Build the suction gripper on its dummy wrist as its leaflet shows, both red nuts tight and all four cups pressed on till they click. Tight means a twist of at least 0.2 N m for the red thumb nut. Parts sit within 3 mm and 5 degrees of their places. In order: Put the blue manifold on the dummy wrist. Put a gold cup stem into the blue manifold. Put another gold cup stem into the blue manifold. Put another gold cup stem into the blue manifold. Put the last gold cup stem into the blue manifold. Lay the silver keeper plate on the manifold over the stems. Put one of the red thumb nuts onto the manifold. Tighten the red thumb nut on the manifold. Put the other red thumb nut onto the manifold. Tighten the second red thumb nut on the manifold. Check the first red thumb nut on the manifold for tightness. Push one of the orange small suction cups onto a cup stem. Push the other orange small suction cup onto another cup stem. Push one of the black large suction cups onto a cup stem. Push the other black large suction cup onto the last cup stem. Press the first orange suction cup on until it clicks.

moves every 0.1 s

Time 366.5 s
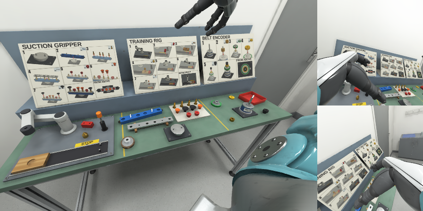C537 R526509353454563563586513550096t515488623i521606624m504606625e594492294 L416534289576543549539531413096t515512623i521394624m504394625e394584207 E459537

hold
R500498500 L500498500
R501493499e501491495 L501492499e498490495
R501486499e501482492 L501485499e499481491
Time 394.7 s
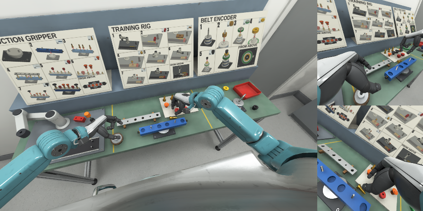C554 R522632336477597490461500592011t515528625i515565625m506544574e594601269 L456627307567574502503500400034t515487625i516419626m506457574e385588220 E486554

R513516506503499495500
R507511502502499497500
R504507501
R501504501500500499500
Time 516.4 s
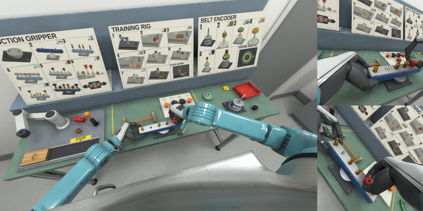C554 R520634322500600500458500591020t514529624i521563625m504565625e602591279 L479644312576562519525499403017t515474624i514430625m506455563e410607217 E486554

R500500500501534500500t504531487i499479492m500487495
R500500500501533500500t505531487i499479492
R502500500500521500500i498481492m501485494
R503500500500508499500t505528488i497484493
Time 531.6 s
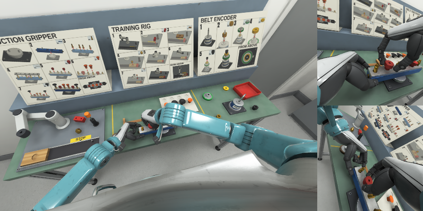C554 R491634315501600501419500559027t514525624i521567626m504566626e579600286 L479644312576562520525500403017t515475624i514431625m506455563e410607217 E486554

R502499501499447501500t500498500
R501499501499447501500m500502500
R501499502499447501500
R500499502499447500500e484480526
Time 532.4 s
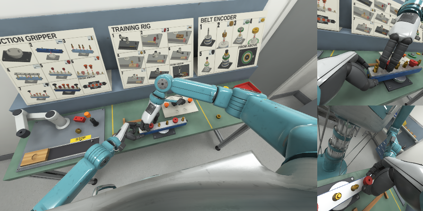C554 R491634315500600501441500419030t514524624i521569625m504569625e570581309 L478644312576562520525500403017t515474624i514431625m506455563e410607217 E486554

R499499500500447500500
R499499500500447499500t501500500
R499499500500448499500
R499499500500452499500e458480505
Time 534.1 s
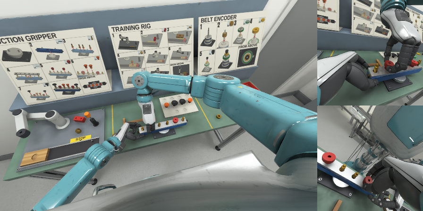C554 R491633315501600501501501400020t514530624i521565625m504564625e548572314 L479644312576562520525500403017t515475624i514431625m506455563e410607217 E486554

R500500499500551501500t503519494m500493498
R500500499500551501500t503517495
R500500500500551501500t502516495i499490497m501494498
R500500500499552500500t502515495i499491497
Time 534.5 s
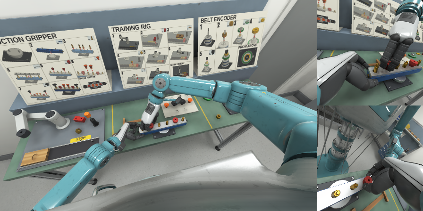C554 R491634315500600501431501428020t515530624i521565625m504564625e569577312 L479644312576562520525500403017t515474624i514431625m506455563e410607217 E486554

R500500500499552500500t501513496i500492498m501495498
R501500500500552501500m500496499
R501500500500551501500t501512497
R500501500500550500500m500495498
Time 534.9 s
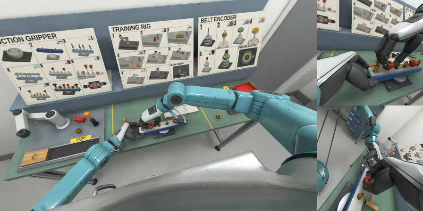C554 R491634315500600500400500496020t515530624i522565625m504565626e584580305 L479644312576562520525500403017t515475624i514431625m506455563e410607217 E486554

R500501500500550500500t502511497
R500500500500551500500
R500501500500552500500
R500501501501552500500t502511497
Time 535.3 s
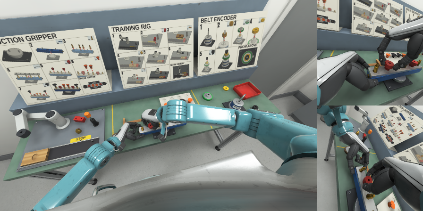C554 R491634315499600499424500565020t515530624i522565625m504564625e584591295 L479644312576562520525500403017t515474624i514431625m506455563e410607217 E486554

R500500501501553499500
R500500501500552499500e457528479
R500500501500548499500
R500500500501542499500
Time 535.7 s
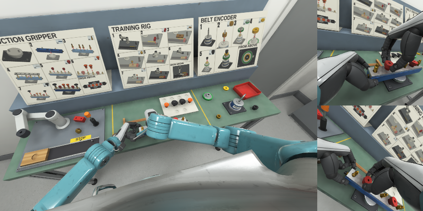C554 R491634315499600500487500599020t516529624i522565625m504563625e568603285 L479644312576562520525500403017t515475624i514431625m506455563e410607217 E486554

R500500500501526499500i499493498m500498499
R501500500500510499500
R501500500
hold
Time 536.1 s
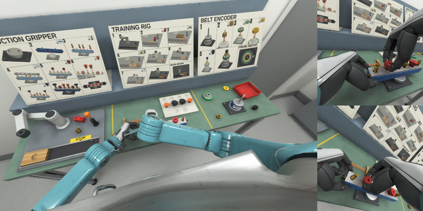C554 R491634315500600500504500600020t516529624i522565625m504563625e560605282 L479644312576562520525500403017t515475624i514431625m506455563e410607217 E486554

R500500500500498499500t500509498i499494499
R501500500500491499500t500504500i500498500m500499500
R501500500500482500500t500499500i500501500m500501500e520493510
R501501500500467500500t500499500
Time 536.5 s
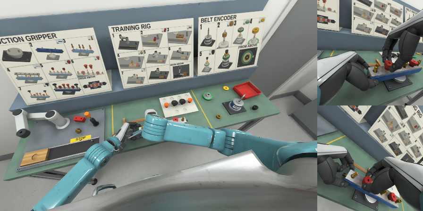C554 R491634315500600500485500599023t517528625i522566626m504564625e564604284 L479644312576562520525500403017t515475624i514431625m506455563e410607217 E486554

R500501500500454500500t499498500i500502500m500502500
R500500500499448500500t499498500i500502500m500503500
R500499499499446500500t499498500i500503500m500503500e540466526
R500499499499446501500i500501500
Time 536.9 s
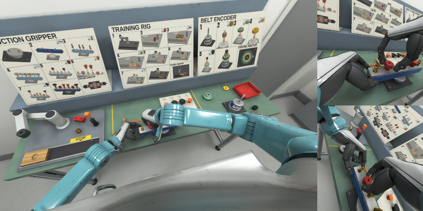C554 R491634315501600501421501561028t516525625i522569626m504567625e581594293 L479644312576562520525500403017t515475624i514431625m506455563e410607217 E486554

R501500499499446501500i500501500m500502500
R501500500499448501500
R500499500499449501500i499500500
R500499501499450501500
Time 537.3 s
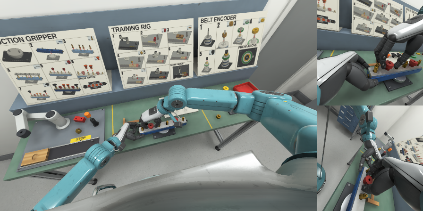C554 R491634315501600501401501489029t515525625i522569626m504568625e585580305 L479644312576562520525500403017t515475624i514431625m506455563e410607217 E486554

R499498501499451501500
R499498501499450500500
R499499500499449500500
R499500498499447500500m501503501
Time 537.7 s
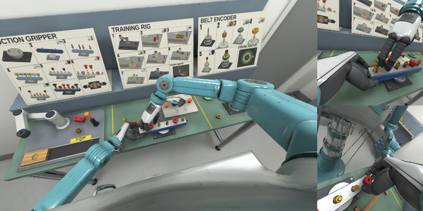C554 R491634315500600500434500425029t515525625i521569626m504568625e573575312 L479644312576562520525500403017t515475624i514431625m506455563e410607217 E486554

R499500499500447500500e451491512
R499499500500447500500
R499499500500447499500e449485506
R499500500500451499500
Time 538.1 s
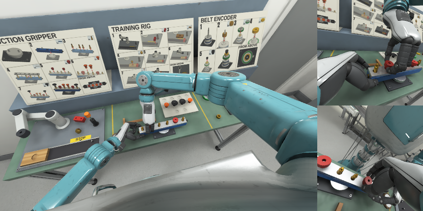C554 R491633315499600500507500400030t515525625i521569626m504570625e552570316 L479644312576562520525500403017t515475624i514431625m506455563e410607217 E486554

R500500500501456499500
R500500500501469499500
R500499500500486499500
R500500500
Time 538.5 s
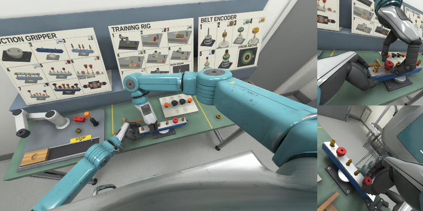C554 R491633315500600500542500409030t515525625i521569626m504570625e541568315 L479644312576562520525500403017t515475624i514431625m506455563e410607217 E486554

hold
Rt500502500i500499500m500499500
Rt500505500i500494500m500495500
R500500500500501500500
R500500500500502500500m500495500
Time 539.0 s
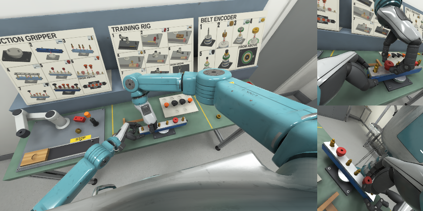C554 R491633315500600500542500409024t516528625i521566626m504566625e540568315 L479644312576562520525500403017t515475624i514431625m506455563e410607217 E486554

R500500500500503500500t500506498i500497498m500500499
R500500500500508500500t501512497i500494498m500499499
R500500500500517500500e512500502
R500500499500529500500t501512497i499493498m500498499
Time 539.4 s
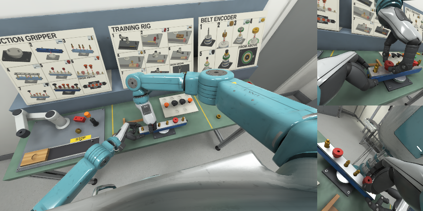C554 R491633315500600500529500404021t515529624i522565625m504565625e543568315 L479644312576562520525500403017t515475624i514431625m506455563e410607217 E486554

R500500499501542500500t502513496i499492498m500497499
R500500499500550501500t502514496i499490497m500496499
R500500499500552501500e550507498
R500500500500551500500t502511497i499492498m500498499
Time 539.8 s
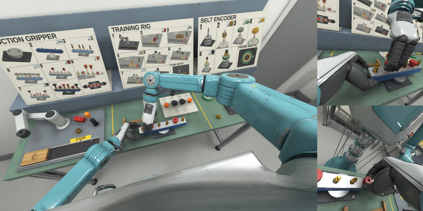C554 R491634315500600501461501408020t515530624i521565625m504565625e561572315 L478644312576562520525500403017t515475624i514431625m506455563e410607217 E486554

R500500500500551500500t502513497i499491498
R500500500500552501500t502514496m500497499
R500501500500552501500i499490497
R499501499499551501500t502513496e531516480
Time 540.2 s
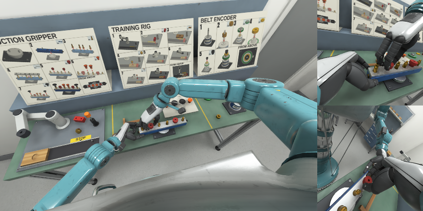C554 R491634315501600501408501461020t515530624i521565626m504565625e580573311 L478644312576562520525500403017t515474624i514430625m506455563e410607217 E486554

R499500500499550501500t501512497i500491498e522528473
R500500500500551500500t502511497i500492498m500498500
R500501500500551500500
R499501500501552500500t502510497
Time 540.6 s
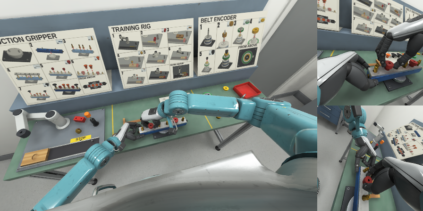C554 R491634315500600500406500534020t515530624i522565626m504565625e586585300 L479644312576562520525500403017t515475624i514431625m506455563e410607217 E486554

R499501501501553500500i499493498
R500501501500553500500t502509498
R500501501500552500500
R500501501500550499500 Lt502465485
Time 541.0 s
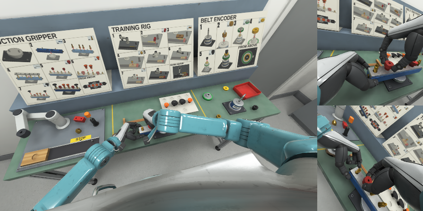C554 R491634315499600500456500590021t516529624i521565625m504564625e574600289 L479644312576562520525500403017t515475624i514431625m506455563e410607217 E486554

R500501500500546498500m500499499
R500501500500533498500
R500500500500515499500e484503497
R501500500500504499500
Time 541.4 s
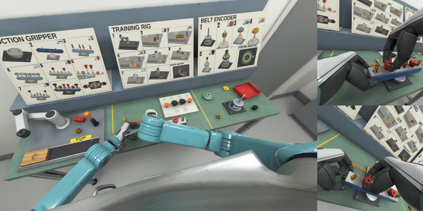C554 R491634315499600500503500600021t516529625i521565625m504565625e561605283 L479644312576562520525500403017t515474624i514431625m506455563e410607217 E486554

hold
Rt501511497
R501500500500495500500t500505499i500496499
R501500500500486500500t500499500i500499500m500500501
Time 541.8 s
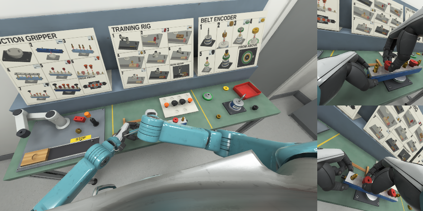C554 R491634315499600500501500600021t516529625i521565625m504564625e561605283 L479644312576562520525500403017t515474624i514431625m506455563e410607217 E486554

R501501500500473499500i500501500m500501500
R500501500500459499500t499499500i500502500m500502500e539483518
R500501499500450500500t499498500i500502500m500503500
R501500499499446500500t499497500i500503500m500504500
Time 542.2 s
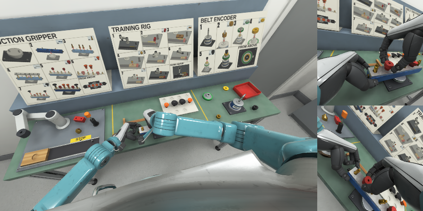C554 R491634315501600501450500586025t516527625i521567626m504566625e575599290 L479644312576562520525500403017t515474624i514431625m506455563e410607217 E486554

R500499499499446500500m500502500
R500499500499446501500
R500500500499447501500
R501499500499450501500e502464530
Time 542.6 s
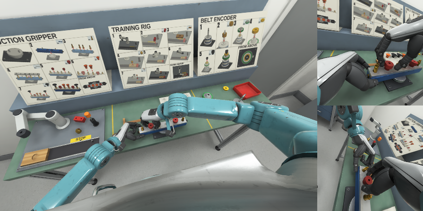C554 R491634315501600501403501525030t516524625i521569626m504568625e586584301 L479644312576562520525500403017t515474624i514431625m506455563e410607217 E486554

R500499501499452501500m500501501
R500499502499452501500
R499499501499451501500
R499499500499449500500
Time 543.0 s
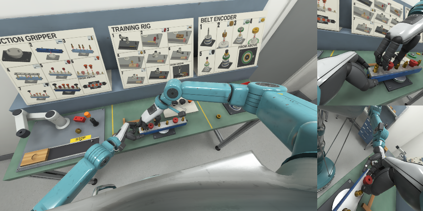C554 R491634316500600501411501455030t516524625i521569626m504568625e579575310 L479644312576562520525500403017t515475624i514431625m506455563e410607217 E486554

R499499499499447500500m500501500
R498499498499447500500m500503500
R498499499500447500500
R499499500500447500500e448486507
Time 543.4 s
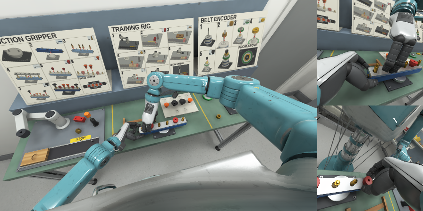C554 R491634315500600500468500405031t516524625i521570626m504569625e560573315 L479644312576562520525500403017t515475624i514431625m506455563e410607217 E486554

R499500500500448499500
R499500500501452499500e456486501
R499500500500461499500
R500499501500478499500
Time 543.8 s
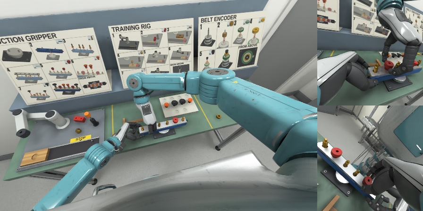C554 R491634315500600500536500407031t516524625i521570626m504570625e542567316 L479644312576562520525500403017t515474624i514431625m506455563e410607217 E486554

hold
hold
R500500499500500500500
hold
Rt499505500i500495500m500497500
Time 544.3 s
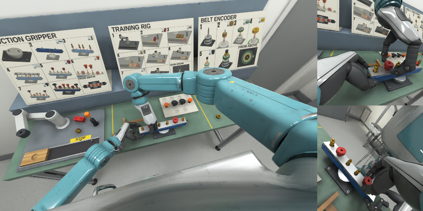C554 R491633315500600500542500409031t516524625i521570626m504570625e540567315 L479644312576562520525500403017t515474624i514431625m506455563e410607217 E486554

Rt499506500i500494500m500495500
R499500500500501500500
R499500500500502500500t500503499i500498499m501500500
R500500499500505500500t501509497i499494498m500500499
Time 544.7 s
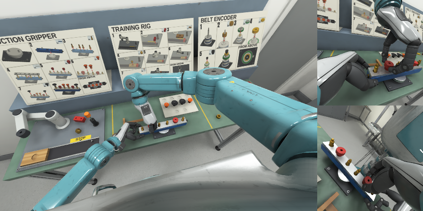C554 R491633315500600500541500409023t515528625i522565626m504565625e540567315 L479644312576562520525500403017t515474624i514431625m506455563e410607217 E486554

R500500499500513500500t501514496i499491497m500498499
R500500500500522500500t501515496i499491498m500497499
R500500499500536500500t502518494i499488496m500496498
R500500499500547501500m500497499e543507502
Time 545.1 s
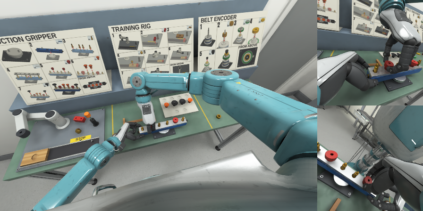C554 R491634315501600500508500400021t514529624i521564625m504564624e548569316 L479644312576562520525500403017t515475624i514431625m506455563e410607217 E486554

R500500499500551501500t503518495m500496499
R500500499500551500500t503515496i500490497m500498500
R500500499500551500500t503513497i500491498
R500500500500552501500t503515496i499490497e546502491
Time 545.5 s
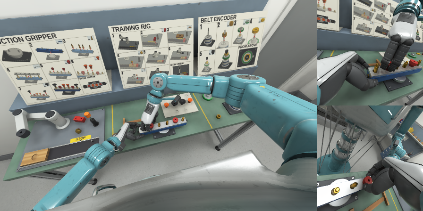C554 R491634315501600501437501422020t514529624i522564625m504564624e569573314 L479644312576562520525500403017t515475624i514431625m506455563e410607217 E486554

R500500500500551501500t503516496
R500500499499550501500t503514496i499490497e534507485
R499500499499550501500i499491497e526527473
R499500499500551500500t503512497e517541465
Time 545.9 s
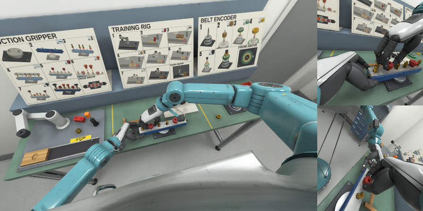C554 R491634315500600500401500486020t514529624i521564625m504564625e584577307 L479644312576562520525500403017t514474624i514431625m506455563e410607217 E486554

R500501500500552500500t503512497i499491498
R500501500500553500500t503511497
R500501500500553500500
R500501500500553500500i500491497
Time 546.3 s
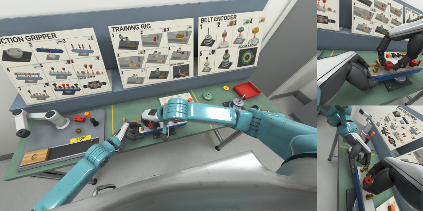C554 R491634315500600500420500560021t515530624i521565626m504565625e583593294 L479644312576562520525500403017t515474624i514431625m506455563e410607217 E486554

R500501501500552499500
R500501501500552499500t502509498i500492498m501498499
R500501500500548499500t502510498i499492498
R500500500500541498500t502511497
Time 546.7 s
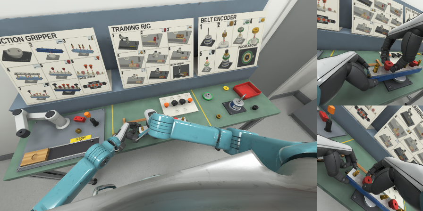C554 R491634315498600500482500598021t515529624i522564626m504564624e567605283 L479644312576562520525500403017t515474624i514430625m506455563e410607217 E486554

R500500499500525498500
hold
hold
hold
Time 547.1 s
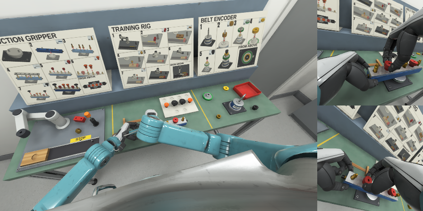C554 R491634315500600500504500600021t515529624i522565626m505565625e560607280 L479644312576562520525500403017t515474624i514431625m506455563e410607217 E486554

R500500500500491500500t501505499i499496499m500499500
R501500500500480500500t499500500i500499500m500499500
R501500500500466500500t500499500i500501500m500501500e535487517
R500501500500454500500t499499500i500501500m500502500
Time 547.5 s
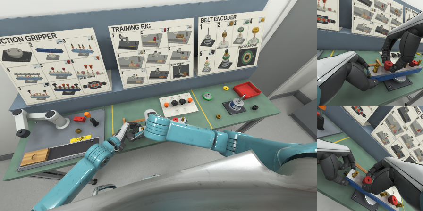C554 R491634315500600500475500597023t516528625i522566626m504565625e568604284 L479644312576562520525500403017t515474624i514430625m506455563e410607217 E486554

R500501499500448500500t499498500i500502500m500503500
R501500499499447500500t499498500i500503500m500504500
R501499500499447500500t500497500m500502500
R500499500499447500500i500502500
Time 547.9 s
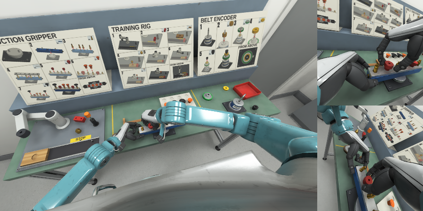C554 R491634315501600501414501551028t515526625i521569626m504569625e584592294 L479644312576562520525500403017t515475624i514431625m506455563e410607217 E486554

R500499501499448501500
R501500502499449501500
R500499502499450501500m500501501 Lt504465486
R499499501499450500500i500499500
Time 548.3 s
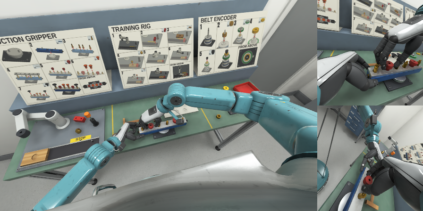C554 R491634315501600501402501478030t515524625i521570626m504569625e583579306 L479644312576562520525500403017t515474624i514431625m506455563e410607217 E486554

R499499500499449500500
R499500499499447500500m500501500
R499500498499446500500i500500499
R499499500500447499500
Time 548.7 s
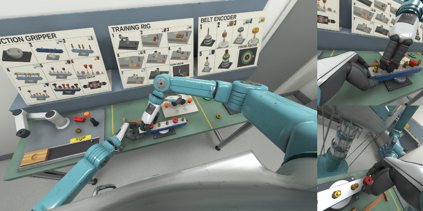C554 R491634315499600501445500416030t515524625i521569626m504569625e567576313 L479644312576562520525500403017t515475624i514431625m506455563e410607217 E486554

R499500500500447499500
R499500500500447499500
R499499499500451499500
R499499500500457499500e463488499
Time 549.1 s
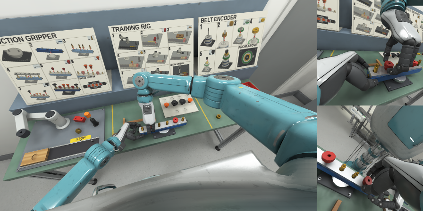C554 R491634315499600500518500402030t515524625i522570625m504569625e547572314 L479644312576562520525500403017t515475624i514431625m506455563e410607217 E486554

R500500500500472499500
hold
R500500500
hold
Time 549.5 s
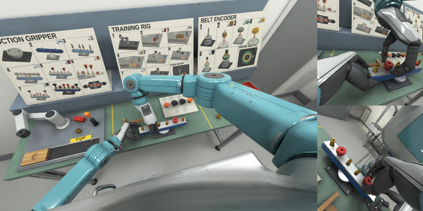C554 R491634315500600500542500409030t515524625i522570625m504569625e541570314 L478644312576562520525500403017t515475624i514431625m506455563e410607217 E486554

Rt500502500m500498500
Rt500506500i500496500m500495500
R500500500500501500500
R500500500500502500500m500496500
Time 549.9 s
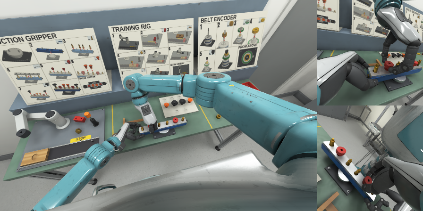C554 R491634315500600500541500409023t515528625i521566625m504565625e541570314 L479644312576562520525500403017t515475624i514431625m506455563e410607217 E486554

R500500500500503500500t500501499m499500500
R500500500500510500500t500508498i499497499m500498499
R500500500500519500500t501515496i499493498m500496498
R501500499500532500500t502521493i499488496m501494497
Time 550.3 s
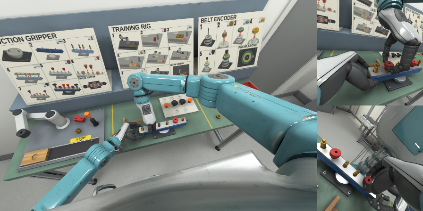C554 R491634315500600500521500402021t515530624i521566625m504564625e544571314 L479644312576562520525500403017t515475624i514431625m506455563e410607217 E486554

R500500499500544500500m500494498e539508501
R500500499500550500500m500494498
R500500499500552501500t503519494
R500500499500552501500
